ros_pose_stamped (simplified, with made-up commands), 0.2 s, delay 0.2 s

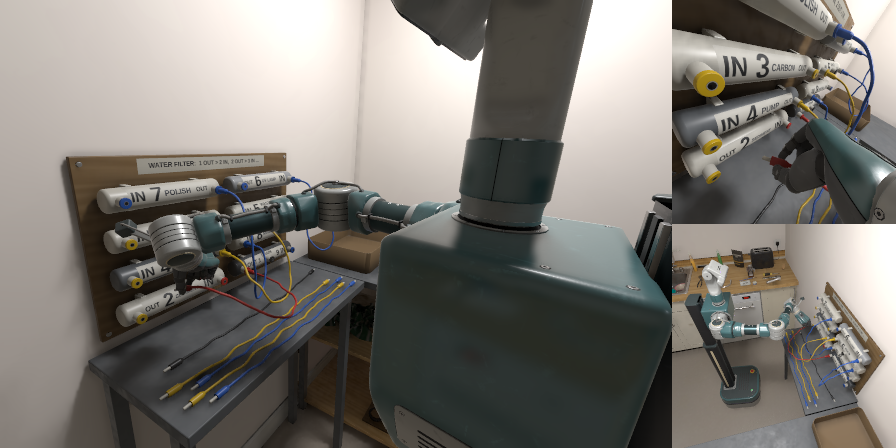R 654 14 167, 35 3 -94, 52 -84 17, 1, tips 16 35 124, 16 59 125, 6 45 63, -10 43 56, -22 41 51. Base. Camera 6 312 505, 58 -77 -27, -79 -61 5
pose: {position: {x: 0.6539, y: 0.0140, z: 0.1668}, orientation: {x: 0.942, y: 0.284, z: 0.176, w: 0.038}}
gripper: {position: 0.0013}
thumb: {thumb_x: 0.0163, thumb_y: 0.0354, thumb_z: 0.1240}
index: {index_x: 0.0158, index_y: 0.0590, index_z: 0.1248}
middle: {middle_x: 0.0064, middle_y: 0.0446, middle_z: 0.0634}
ring: {ring_x: -0.0099, ring_y: 0.0433, ring_z: 0.0563}
little: {little_x: -0.0221, little_y: 0.0414, little_z: 0.0513}
base: {forward: 0.0000, left: 0.0000, turn_left: 0.000}

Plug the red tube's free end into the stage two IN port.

pose: {position: {x: 0.6833, y: -0.0269, z: 0.1825}, orientation: {x: 0.956, y: 0.222, z: 0.176, w: 0.075}}
gripper: {position: 0.0003}
thumb: {thumb_x: 0.0172, thumb_y: 0.0463, thumb_z: 0.1203}
index: {index_x: 0.0176, index_y: 0.0494, index_z: 0.1221}
middle: {middle_x: 0.0063, middle_y: 0.0446, middle_z: 0.0632}
ring: {ring_x: -0.0100, ring_y: 0.0432, ring_z: 0.0564}
little: {little_x: -0.0214, little_y: 0.0418, little_z: 0.0516}
